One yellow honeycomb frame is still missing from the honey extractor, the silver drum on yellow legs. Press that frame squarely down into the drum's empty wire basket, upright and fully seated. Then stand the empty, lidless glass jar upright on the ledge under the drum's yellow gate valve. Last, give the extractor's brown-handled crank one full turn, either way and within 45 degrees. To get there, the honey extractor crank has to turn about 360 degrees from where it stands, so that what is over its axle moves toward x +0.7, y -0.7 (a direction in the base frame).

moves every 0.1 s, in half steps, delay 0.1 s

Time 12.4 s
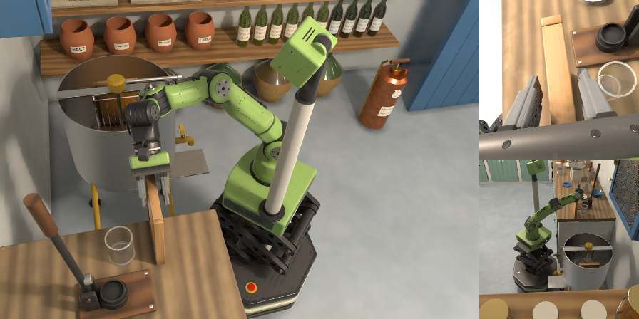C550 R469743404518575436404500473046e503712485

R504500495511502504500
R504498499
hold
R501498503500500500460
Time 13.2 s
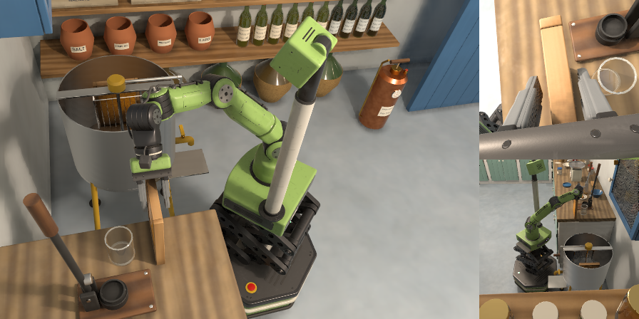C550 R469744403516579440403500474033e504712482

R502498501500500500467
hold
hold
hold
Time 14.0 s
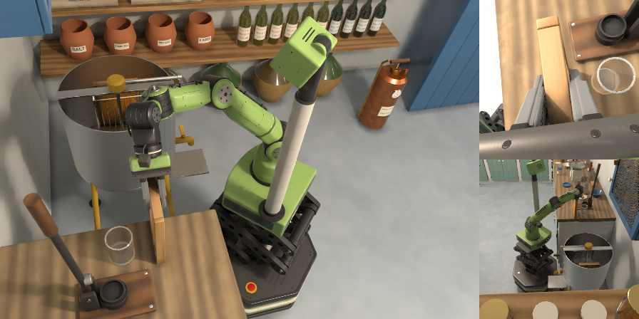C550 R469738404516579441403501475028e503713481

R477432556497522501500
R467444579497532501500
R461462588499536502500
R460474592501538503500
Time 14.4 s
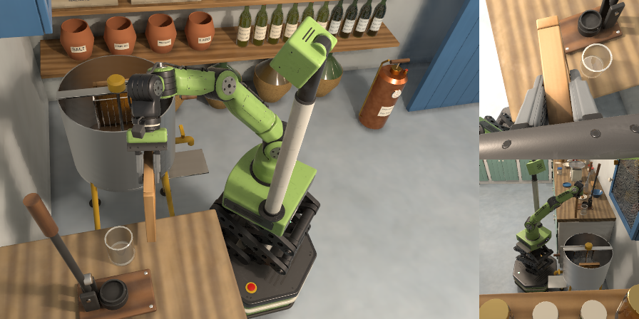C550 R461729421501578438400500499028e507708491

R460476592502536501500
R460476592500536500500
R460478592500538500500
R462478593500538500500
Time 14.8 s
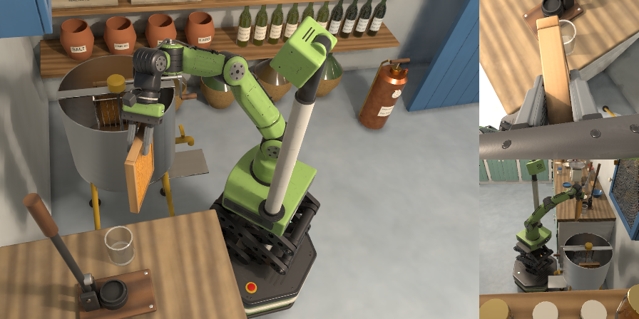C550 R452725440484579441404500527028e514703501

R462480593500536500500
R462482593499538502500
R462482593499538502500
R466482594502536501500
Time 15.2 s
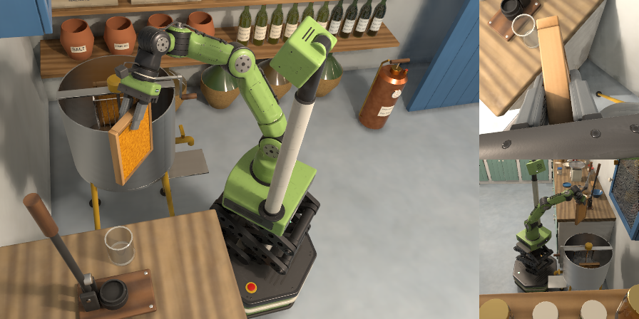C550 R443722460468579447415500552028e519701507

R464486593500538500500
R465486591500538500500
R466488592500538500500
R468488593499536502500
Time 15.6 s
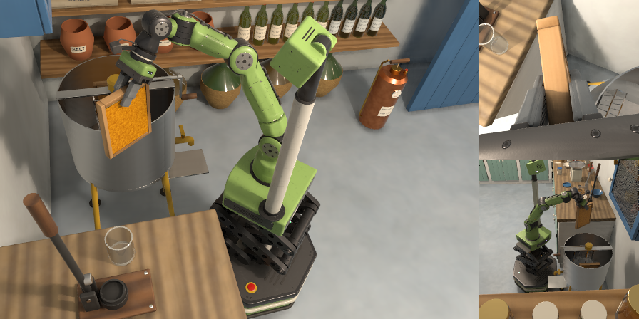C550 R436720478456579457430500571028e520701510

R466488592499538502500
R468490593500538500500
R469492591500536500500
R468496593500536500500
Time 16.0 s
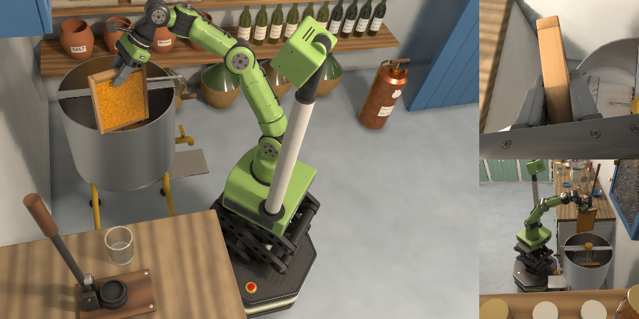C550 R427719500445579472455500589028e517703511

R470506589500536500500
R476538570500530500500
R485570550499522502500
R499592527
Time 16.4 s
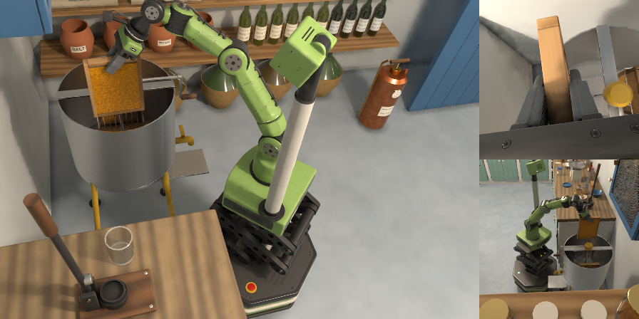C550 R421728513440578483472500596028e518703514

R508598509
R510582497
R508558494e502502511
R506528496501500498500e499504508
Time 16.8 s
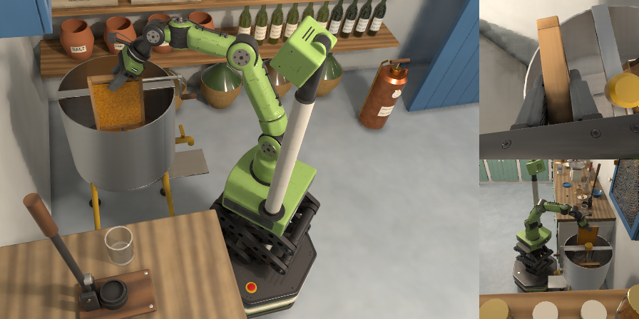C550 R422747514440578484474500596028e522702516

hold
hold
hold
hold
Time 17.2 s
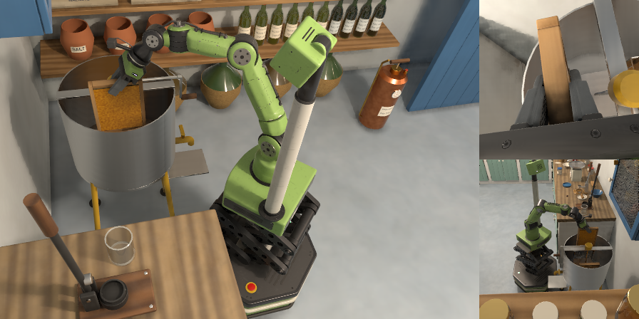C550 R422747514440579484474500597028e522702517

hold
R508516501497500501500
R511538499496500501500
R510546501
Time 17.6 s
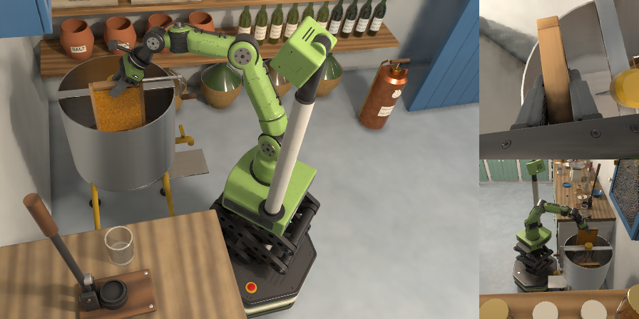C550 R422752514440578483474501597028e523702518

R508546501
R506556500
R504570499
R504580499
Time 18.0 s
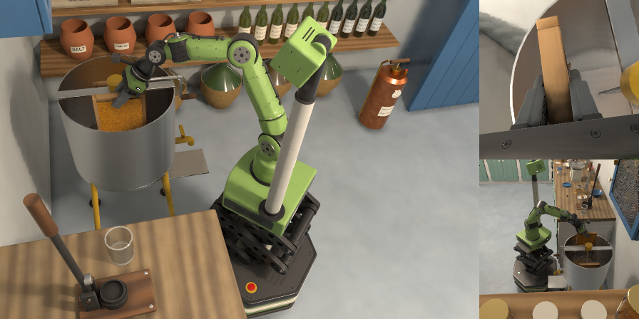C550 R422765514440578483474501597028e521704520

R506582500
R506582500
R506580502
R504570499
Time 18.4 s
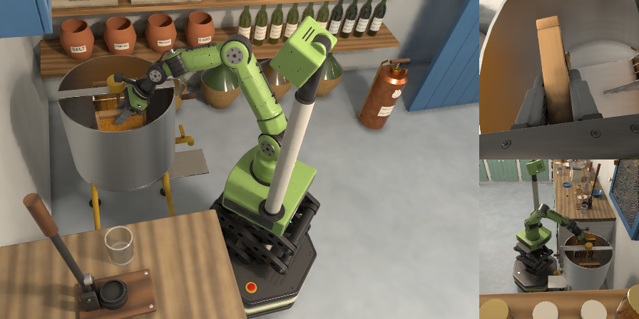C550 R422784514440578483474501596028e516709524

R506556502
R506540502
R506526502
R504512499
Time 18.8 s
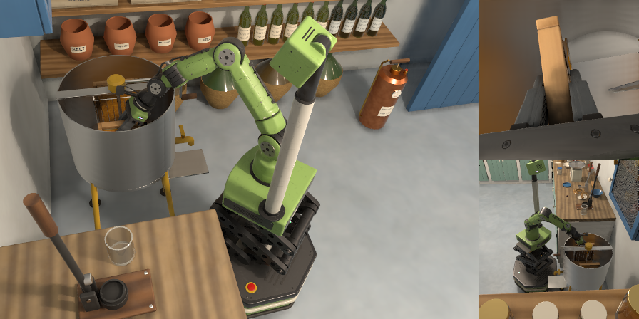C550 R423795514440578483474501596028e512713526

hold
hold
R502506501498502499522
hold
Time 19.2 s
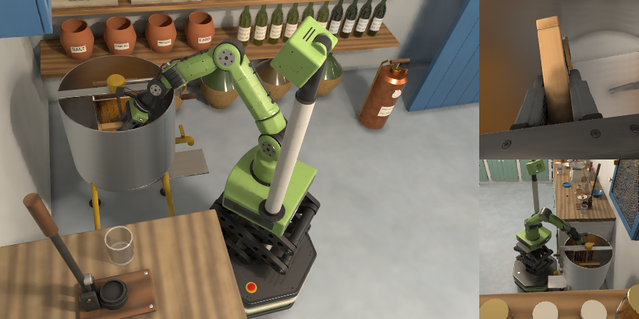C550 R423795514440578483474501597028e512713526

hold
hold
hold
hold
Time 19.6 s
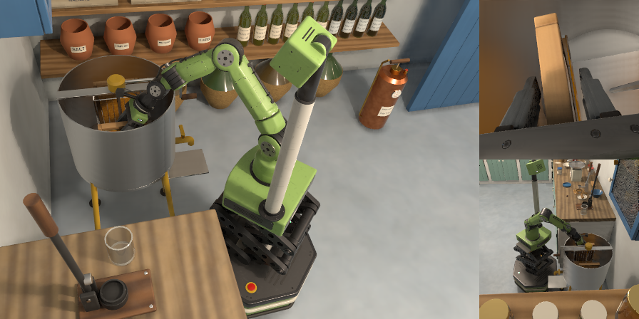C550 R423796514440578483474501597050e512713526

hold
hold
R504472501
R504444501
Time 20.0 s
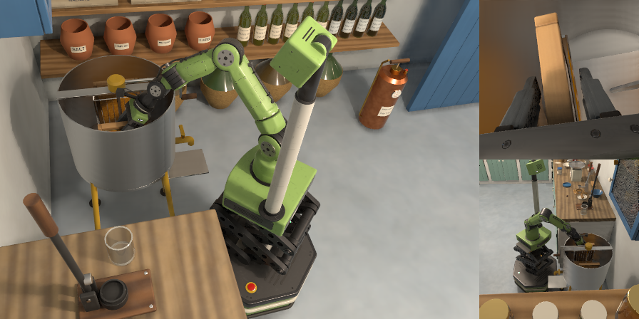C550 R423794514440578483474502597050e513712526

R502416501
R503400499500498500503
R503394491500496500500
R506398477497490501509
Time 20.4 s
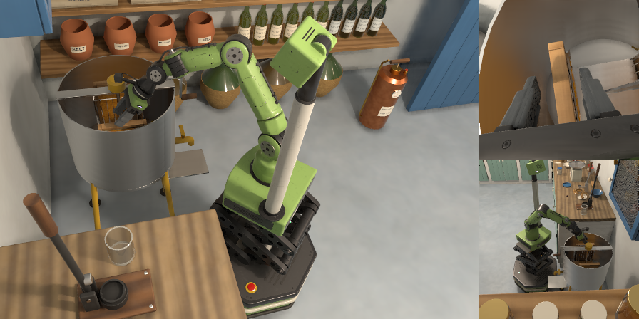C550 R423774513440578482473501596050e519706522

R510414451494480504500
R516434429492472506508
R520460416492468506500
R520480412491464508508
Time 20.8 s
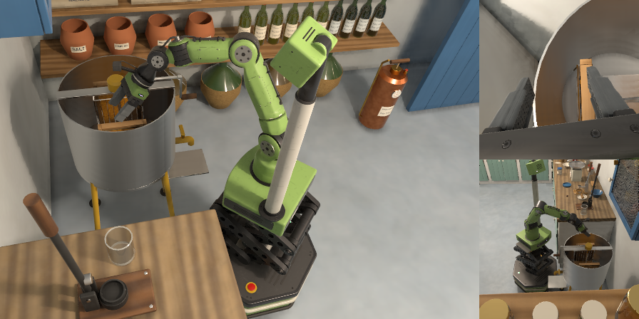C550 R426760499442575468456505590067e523703520

R520492412491464508500
R521496412489464507507
R522496410489464507500
R522496410489464507506
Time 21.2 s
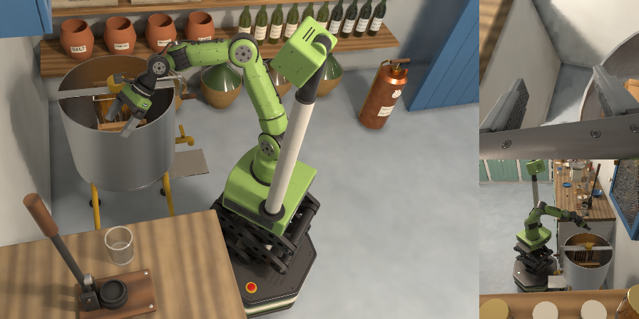C550 R429760480450569448434507574082e521704521

R523496408491464508500
R524496411491464508503
R525496409489466507500
R525498409489466507500
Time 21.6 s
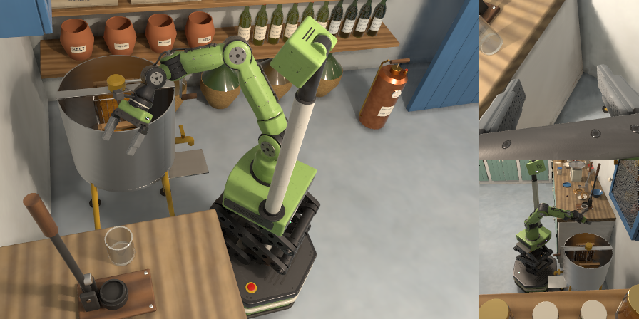C550 R434759461462563432416508554091e516707521

R525498409489464507500
R525498409489464509500
R525498409489466509500
R525498407491466508500
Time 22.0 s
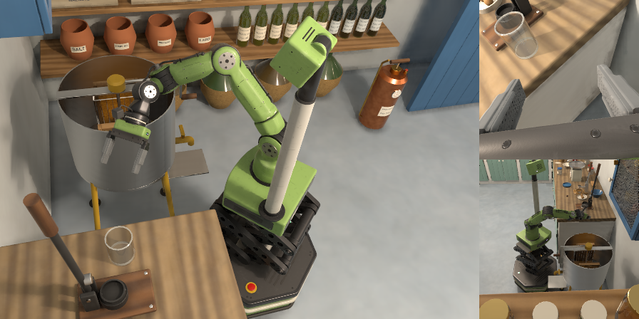C550 R439760438481554418404505527091e506714518

R526498405491466508500
R525502407489466507500
R523512407489468507500
R522522410492474506500
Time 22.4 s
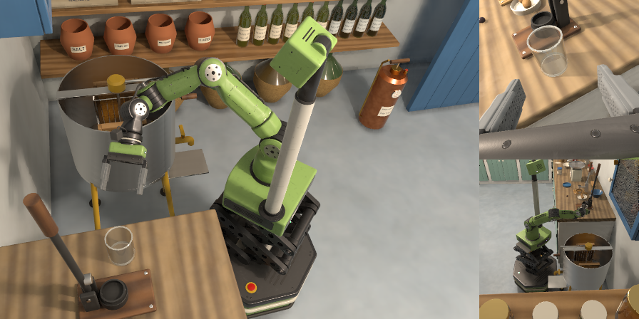C550 R444762418499548412400502502091e495723509

R516530429496486505500
R507532456
R504520482
hold
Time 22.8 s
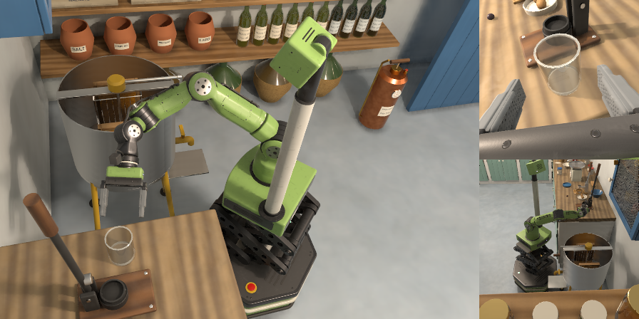C550 R445768409502547412400500498091e491727503

R502496501
R502496501
hold
hold
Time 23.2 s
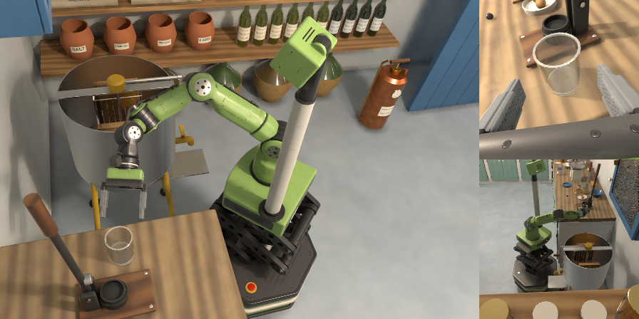C550 R445768409502547412400500498091e491727503

hold
hold
hold
R504502489
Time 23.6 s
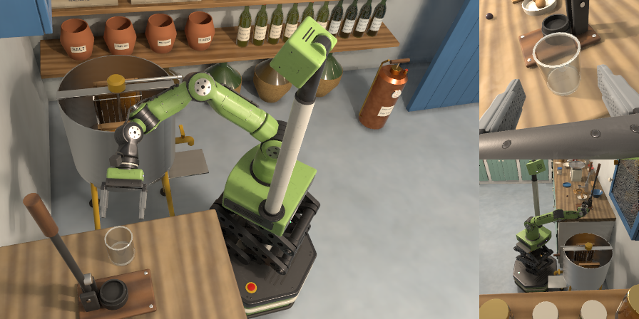C550 R445768409501547412400500498091e491727503

R503510473
R502520456498498499500
R504528446
R504530440
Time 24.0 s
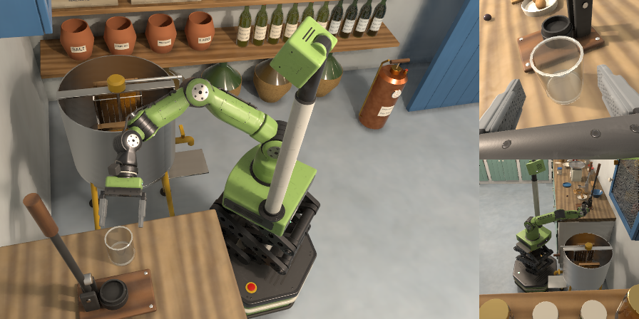C550 R445773399503547412400501497091e488731497

R505526441
R503520453
R503516467
R503506484
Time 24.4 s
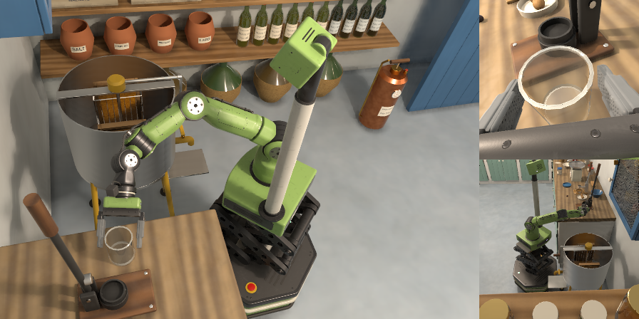C550 R445778389503547412400501497091e486735489

R504500495
hold
R502498501499500502494
hold
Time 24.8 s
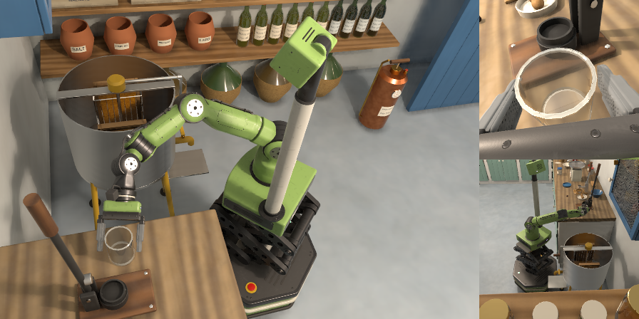C550 R445778389502546411400500497091e486736488

R504496501500500500500
R504496501
hold
R502498501500500500494
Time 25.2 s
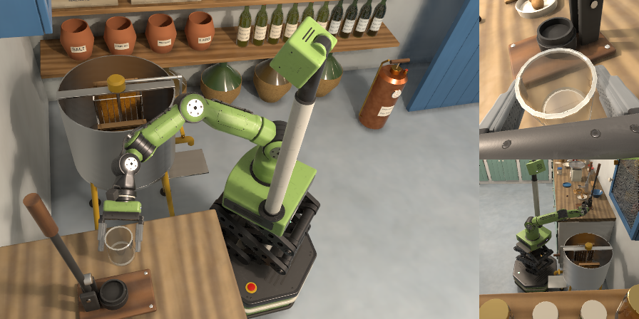C550 R445778389502546411400500497085e486736488

hold
R502496501500500500494
hold
R504496501500500500494
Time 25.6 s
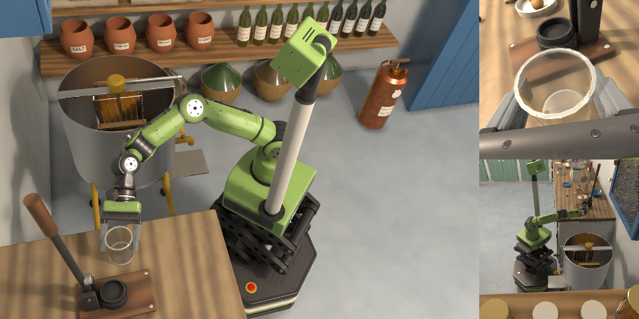C550 R445778389502546412400500497071e486736488

hold
hold
hold
R502498501500500500494
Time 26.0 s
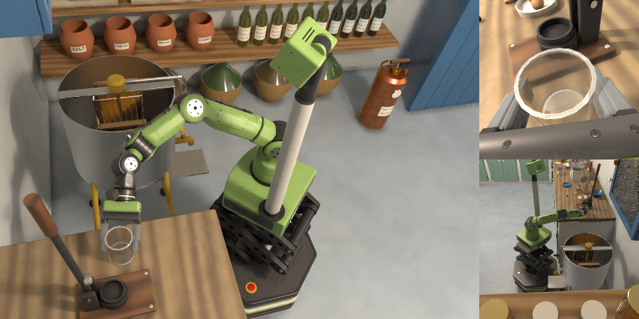C550 R445778389502546411400500498071e486736488

hold
hold
R502476507
R503454516
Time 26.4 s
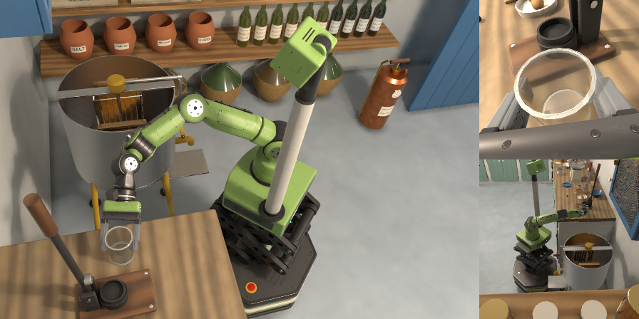C550 R445775390502547412400501498071e486735489

R514436539499506502500
R529436563499512502500
R542456580500520500500e560416567
R550482589500522500500e570418566
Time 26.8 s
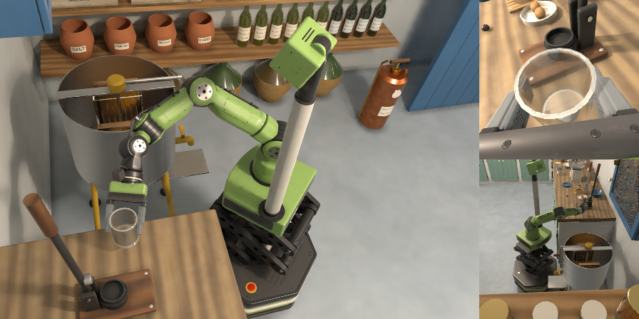C550 R451765404492546412400500509071e495721500

R553496592500522500500
R554502595501522498500
R552510594501518498500
R551516591500512500500
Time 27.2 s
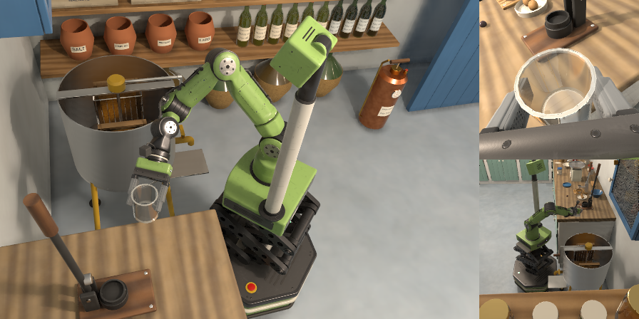C550 R462767424479547414403500524071e511707512

R549524591500506500500
R547532590
R546540589500496500500
R544546589500490500500
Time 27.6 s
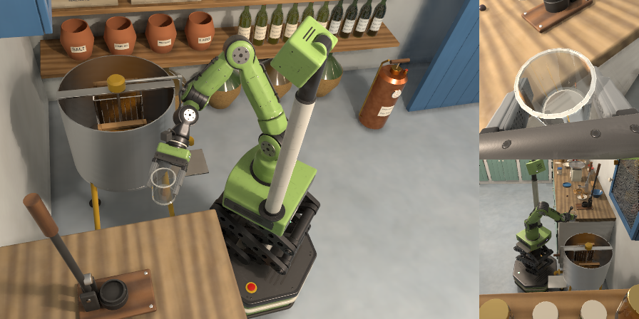C550 R472775443478547415403500525071e520705522

R541550586498488499500
R539554585498488499500
R536556586500492500500
R534558586
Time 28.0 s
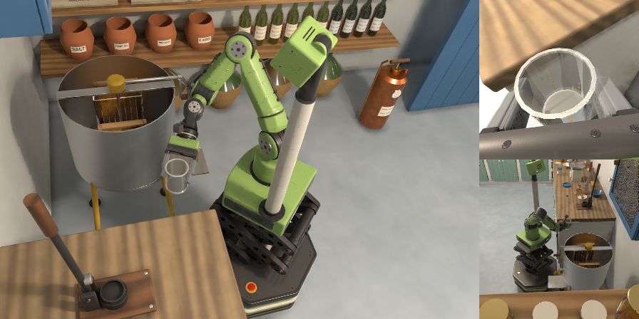C550 R479787462483547413402500519071e522712536

R530558584500502500500
R528560586500506500500
R525560587500510500500
R523560588500514500500
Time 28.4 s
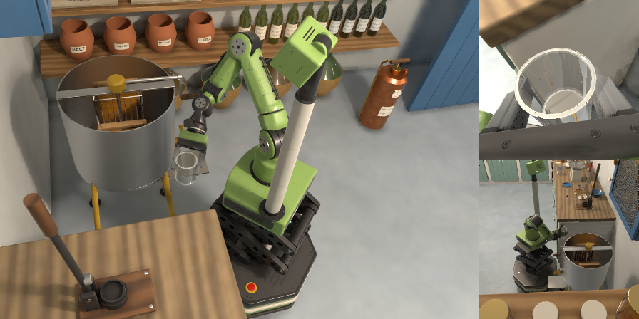C550 R484798478479546414403500524071e527720548

R521560587500520500500
R519560587500522500500e547548554
R517562586502524501500e550550551
R516562588503526499500
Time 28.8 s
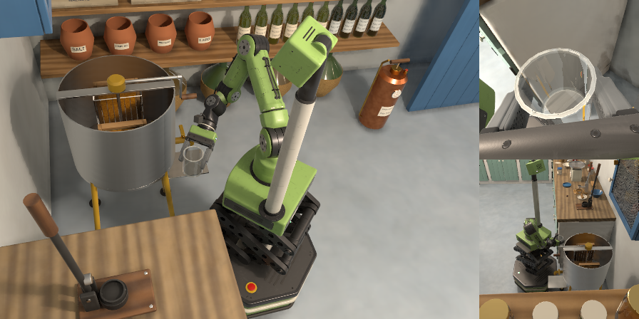C550 R488812497465546418408500539071e536731560

R516560588501528498500
R515560587500528500500
R515560587500528500500
R516560588500530500500
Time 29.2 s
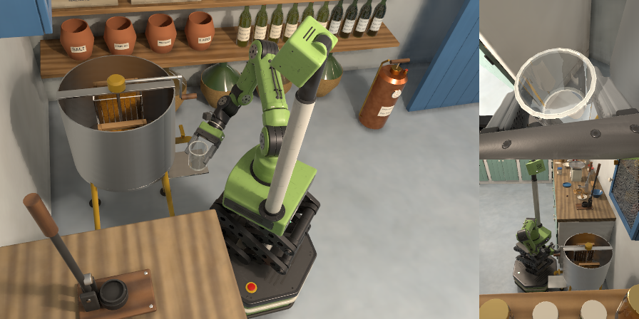C550 R492827518448546428419501559071e547742568

R516560588502530501500
R516560588502528501500
R516560588500528500500
R516560588500528500500
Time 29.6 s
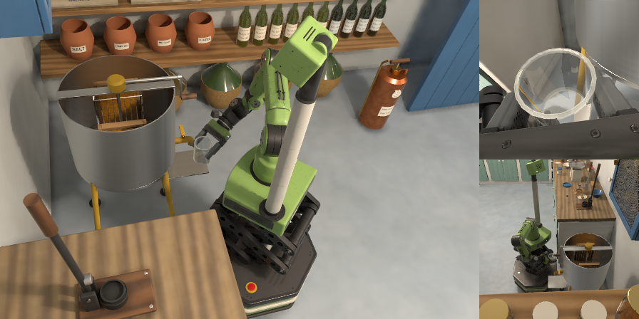C550 R495840537434546441434500575071e559755573

R516560588501528498500
R516560590501528498500
R516560590502530501500
R515562585502528501500
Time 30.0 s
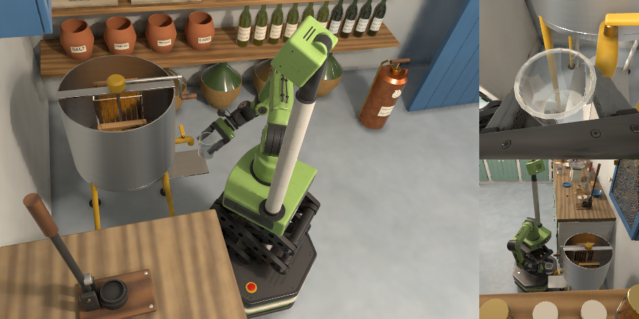C550 R498852554424547454448501586071e569769573

R506572570502524501500
R494582549500518500500
R488574521500510500500
R487554502
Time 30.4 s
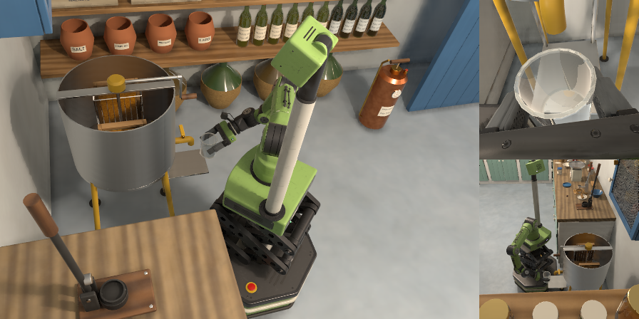C550 R498870565419546464460501591071e572788571

R489526496
hold
hold
hold
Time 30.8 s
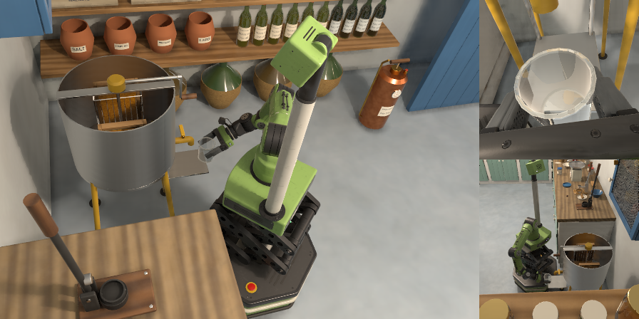C550 R497873565419546464460500592071e570791570

hold
hold
R499498497
R499498496
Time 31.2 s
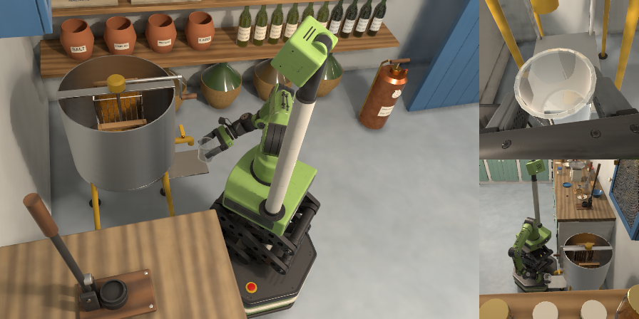C550 R497873565419546464460500592071e570791570

hold
R501496498
hold
hold
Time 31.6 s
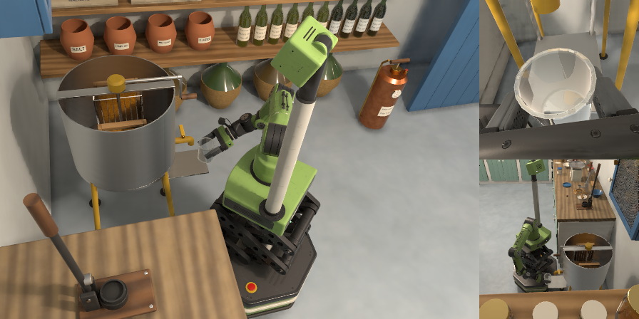C550 R497873565419546464460500592071e570791570

R482500492500502500500
R463504485
R452504479
R453502478
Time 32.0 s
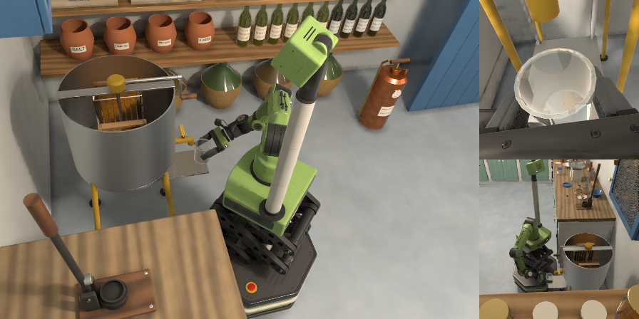C550 R490874562419547465461500592071e566792571

R451498475
R455498478
R467506485
R484512492
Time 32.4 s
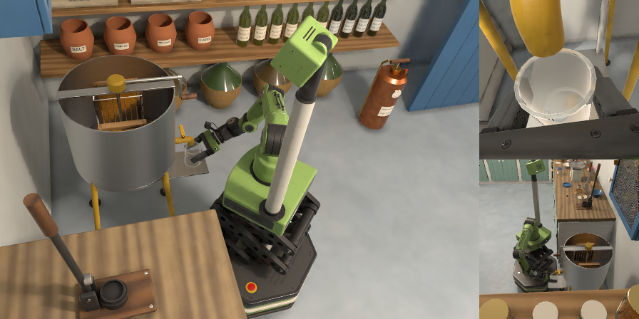C550 R480875558419547465461501592071e559794571

R495508496
hold
hold
hold
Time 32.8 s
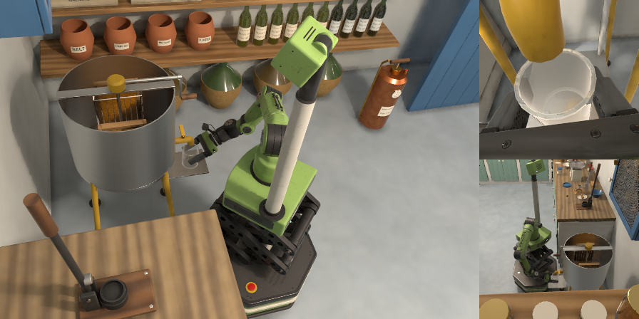C550 R480876558419547465461500592071e559795570

R501502498500500500523
hold
hold
hold
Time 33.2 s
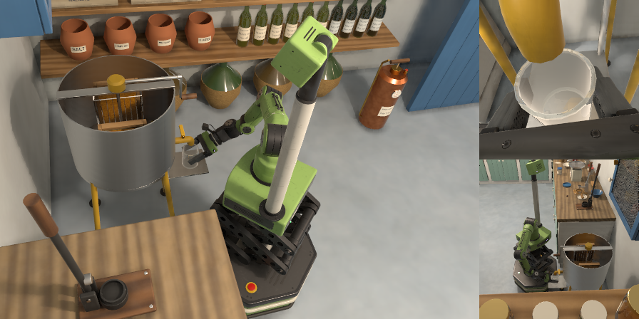C550 R480876558419547465461501592082e558795570

hold
hold
hold
hold
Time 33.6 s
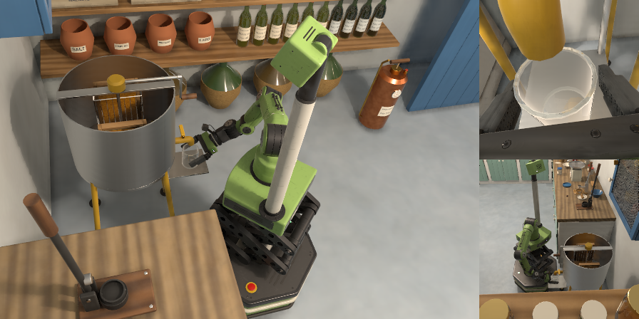C550 R480877558419547465461500592094e558796570

R521492507
R543484517
R566476529
R578470533501500498497
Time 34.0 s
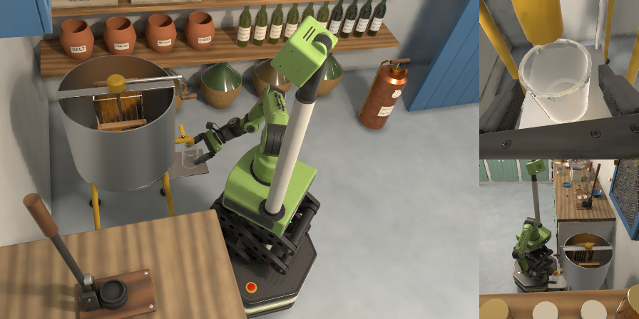C550 R488874561419547465461500592094e565792571

R573450529504498493500
R555428519506496487500
R532412507508496484497
R512404496507496479497
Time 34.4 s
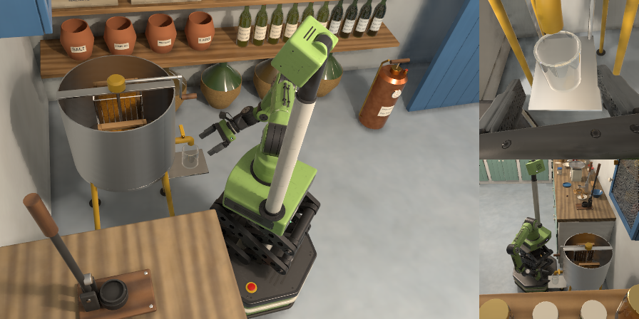C550 R500860566423555466460500591090e570772573

R503400492507498479500
R500398494508502484497
R498398493506506487500
R498398493504508489497
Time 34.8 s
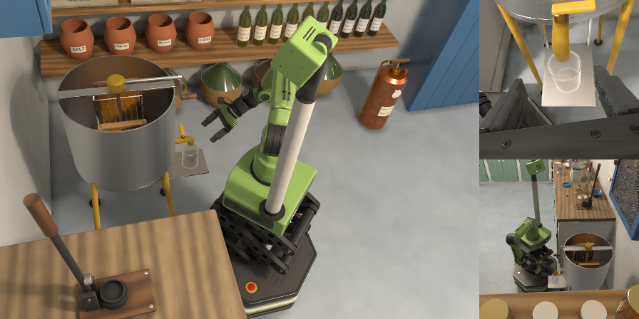C550 R500836564431567472462500593082e566744569

R498398495504508489500
R495398496503510491497
R495398496503512492500
R495398496503512492497
